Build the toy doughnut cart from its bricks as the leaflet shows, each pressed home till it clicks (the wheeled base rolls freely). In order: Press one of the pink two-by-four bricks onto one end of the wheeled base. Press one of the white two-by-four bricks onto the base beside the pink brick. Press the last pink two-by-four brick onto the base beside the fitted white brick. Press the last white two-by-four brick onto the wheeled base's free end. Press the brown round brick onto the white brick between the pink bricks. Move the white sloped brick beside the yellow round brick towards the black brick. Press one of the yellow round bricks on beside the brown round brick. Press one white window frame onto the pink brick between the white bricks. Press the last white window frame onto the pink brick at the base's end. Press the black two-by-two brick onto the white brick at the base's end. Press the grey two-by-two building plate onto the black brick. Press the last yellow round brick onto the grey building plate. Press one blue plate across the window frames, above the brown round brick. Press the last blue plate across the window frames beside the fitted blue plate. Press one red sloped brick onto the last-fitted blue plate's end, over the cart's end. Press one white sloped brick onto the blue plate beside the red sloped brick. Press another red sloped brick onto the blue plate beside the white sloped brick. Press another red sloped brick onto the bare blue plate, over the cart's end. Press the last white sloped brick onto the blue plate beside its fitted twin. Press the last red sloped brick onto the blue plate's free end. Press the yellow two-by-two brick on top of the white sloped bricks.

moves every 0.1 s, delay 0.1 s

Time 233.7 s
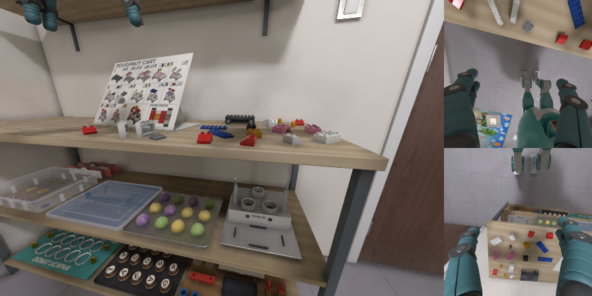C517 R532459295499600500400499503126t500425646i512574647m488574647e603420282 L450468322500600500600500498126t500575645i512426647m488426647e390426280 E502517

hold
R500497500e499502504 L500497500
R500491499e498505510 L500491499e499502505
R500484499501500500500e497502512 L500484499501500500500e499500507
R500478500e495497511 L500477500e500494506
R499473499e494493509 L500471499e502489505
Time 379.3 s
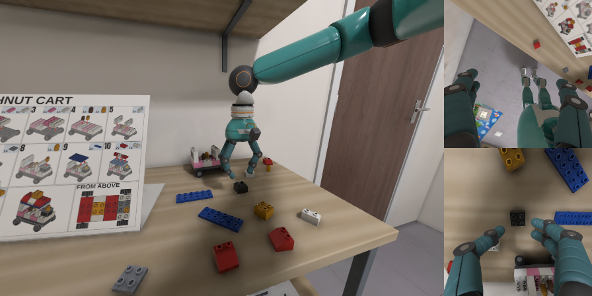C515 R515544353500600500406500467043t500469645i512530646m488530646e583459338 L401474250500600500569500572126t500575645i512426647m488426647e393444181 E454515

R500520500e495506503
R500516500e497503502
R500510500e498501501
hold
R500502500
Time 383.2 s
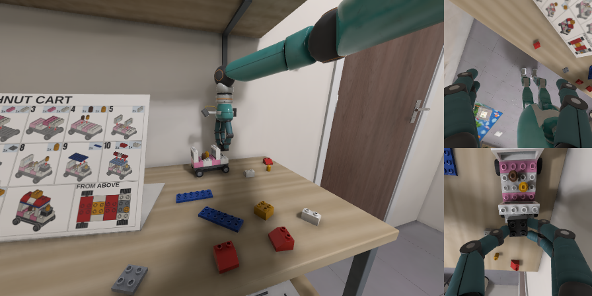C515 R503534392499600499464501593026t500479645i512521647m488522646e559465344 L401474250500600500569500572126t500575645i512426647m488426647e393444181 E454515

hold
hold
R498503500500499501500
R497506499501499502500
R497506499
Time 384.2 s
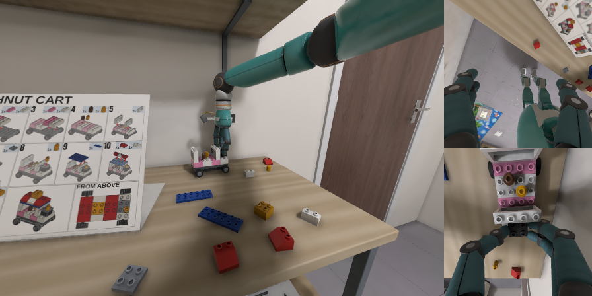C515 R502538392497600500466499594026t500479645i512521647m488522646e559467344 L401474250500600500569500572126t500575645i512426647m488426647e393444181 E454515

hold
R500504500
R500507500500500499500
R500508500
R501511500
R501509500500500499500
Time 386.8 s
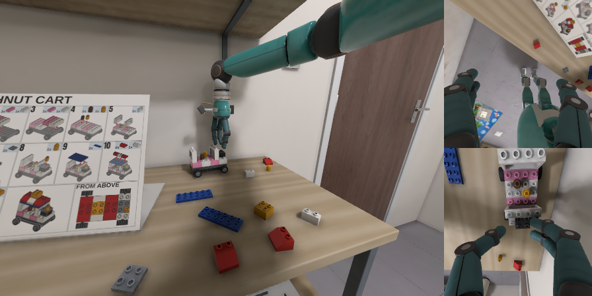C515 R500529386498600501463498593040t500471645i512528647m488528647e561463344 L401474250500600500569500572126t500575645i512426647m488426647e393444181 E454515

R482489445500486500500
R481497442499484500500
R481500442499483500500
R480501441499481500500e491497501
R480502441499481500500
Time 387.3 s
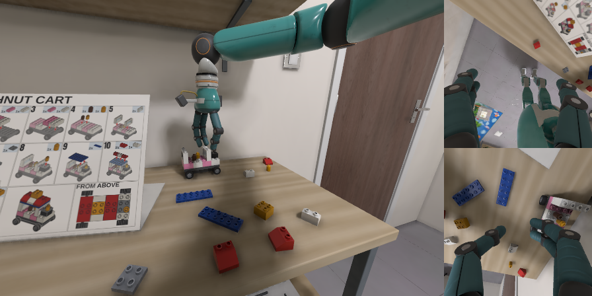C515 R490525356499600501438498578040t500471645i512528647m488528647e564459343 L401474250500600500569500572126t500575645i512426647m488426647e393444181 E454515

R481502441499480499500
R481502442499480499500
R481502442499480500500
R481503442499481500500e468503501
R481505443500482500500e462503499
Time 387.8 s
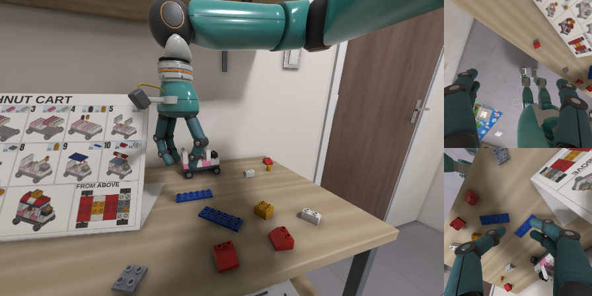C515 R480526324500600500413499550040t500471645i512528647m488528647e553459344 L401474250500600500569500572126t500575645i512426647m488426647e393444181 E454515

R481509444500484500500e457506497
R483516447499486500500
R485522454499488500500
R490525468499491500500
R495524484499495500500
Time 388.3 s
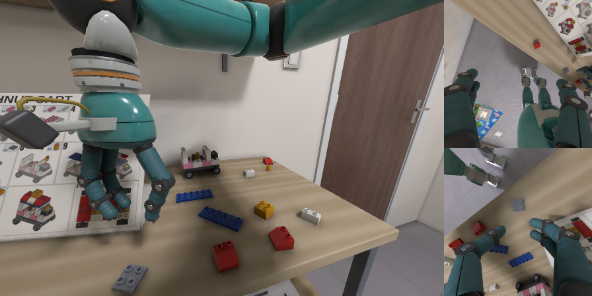C515 R470534296500600501403500524040t500471645i512528647m488528647e530464342 L401474250500600500569500572126t500575645i512426647m488426647e393444182 E454515

R498515494
R500505499500499500500
hold
hold
R500500500
Rt500493502i500507502m500507502
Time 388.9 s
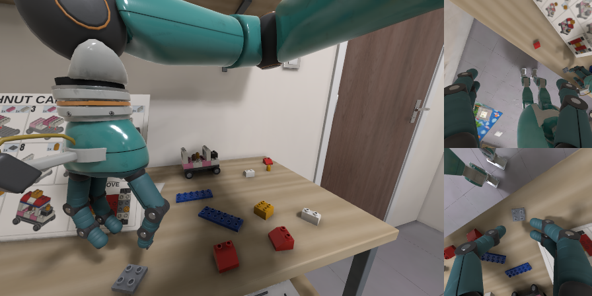C515 R470539293500600500402500521040t500471645i512528647m488528647e526469341 L401474250500600500569500572126t500575645i512426647m488426647e393444182 E454515

Rt500482504i500522503m500519503
Rt500464502i500532502m500536502
Rt500462499i500538498m500537499
Rt500474497m500525497
Rt500487497i500516497m500514497
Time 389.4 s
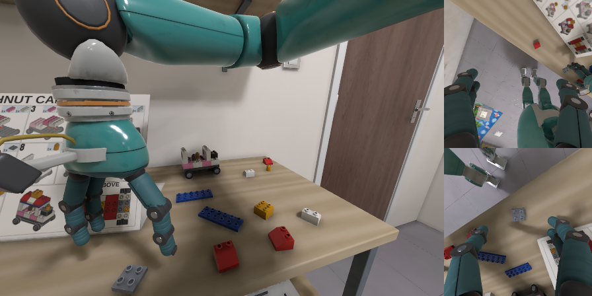C515 R470539293500600500402500521114t500433648i512564649m488565649e526469341 L401474250500600500569500572126t500575645i512426647m488426647e393444181 E454515

Rt500493497i500506498
hold
Rt500503499i500496499m500497499
Rt500513500i500488500m500488500
R500501500t500513500i500488500
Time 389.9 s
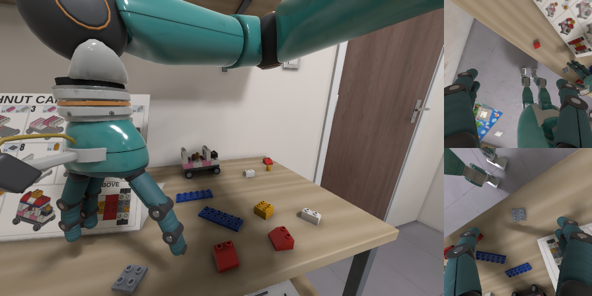C515 R470539293500600500402500521126t500427645i512571647m488571647e526469341 L401474250500600500569500572126t500575645i512426647m488426647e393444181 E454515

R500502500t500511500i500489500m500489500
R500502500t500507500i500489500m500490500
R500502500500499500500t500505500i500489500m500490500
R500502500t500505500i500489500m500490500
R500502500t500506500i500489498m500490500
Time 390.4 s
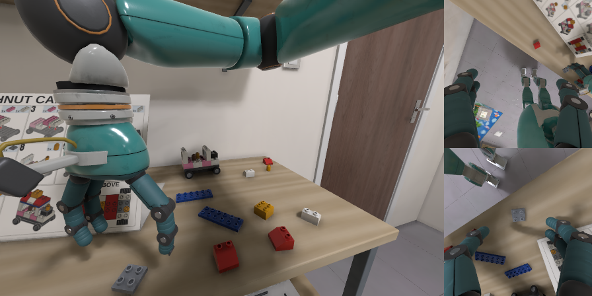C515 R470540293500600500402500520093t500442646i512552647m488553647e526469341 L401474250500600500569500572126t500575645i512426647m488426647e393444181 E454515

R500502500t500507500i500489494m500489496
R500503500500499500500t500508499i500488488m500489492
R500503500t500509499i500488486m500488486
R500503500500499500500t500509495i500494492m500489487
R500503500t500509492i500496494m500496493
